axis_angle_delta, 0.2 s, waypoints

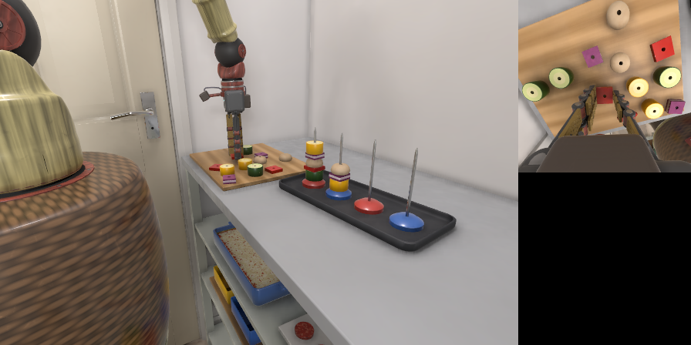R 562 127 47, 1 0 -100, -60 -80 -1, 33. Camera -20 -510 279, 69 65 -33, 68 -74 -3

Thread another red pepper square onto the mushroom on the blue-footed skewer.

position: -0.3 -1.9 4.1; rotation: -0.10 0.11 0.99 1.0; gripper: 3.1
